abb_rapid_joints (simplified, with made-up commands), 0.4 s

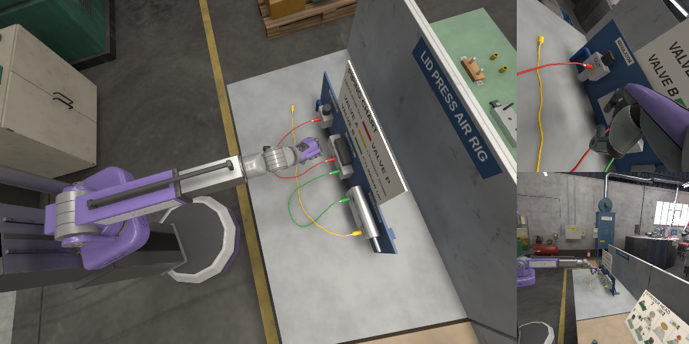R joints 12 88 171 18 -42 -44, 831 -121 107, 23 -18 -96, 93 33 16, 10, tips 17 27 104, 18 68 105, 6 36 86, -9 32 78, -18 32 70. Torso joints 691. Base. Camera 628 -396 980, 0 34 -94, 88 -44 -16
MoveAbsJ [12.1,87.8,170.7,18.2,-42.5,-44.0], v10, fine, tool0;
g_MoveTo 10.1;
Set_thumb [17.2,27.2,104.0];
Set_index [17.6,68.5,105.2];
Set_middle [6.1,36.2,86.5];
Set_ring [-8.9,31.6,78.5];
Set_little [-18.3,32.4,70.3];
Set_torso [691.3];
Set_base [0.0,0.0,0.0];

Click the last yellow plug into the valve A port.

MoveAbsJ [6.1,87.0,175.7,11.4,-40.1,-16.4], v200, fine, tool0;
Set_thumb [17.1,27.3,104.1];
Set_index [17.8,68.8,104.2];
Set_middle [6.0,35.9,86.8];
Set_ring [-8.6,31.2,77.8];
Set_little [-17.8,32.5,70.3];
